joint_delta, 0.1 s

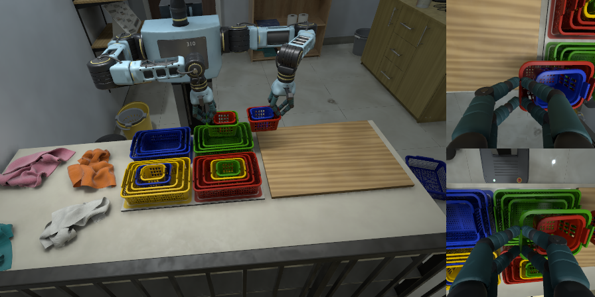R joints 96 9 -88 101 97 -87 3, 360 75 179, -1 8 -100, 1 100 8, 0, tips 19 -6 130, 19 7 130, -19 7 130, -19 -7 130. L joints 102 92 -93 123 -81 96 -58, 362 361 186, 0 -7 -100, -1 -100 7, 0, tips 19 6 130, 19 -7 131, -19 -8 130, -19 6 130. Torso joints 670. Base. Camera 1191 114 806, -72 2 -70, 7 100 -5

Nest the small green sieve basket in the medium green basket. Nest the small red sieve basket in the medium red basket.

R497493499494494506501500t500520489i500468477m500468477r500531478 L500500500501500499500501t500479487i500533476m500531478r500469478 B500500500
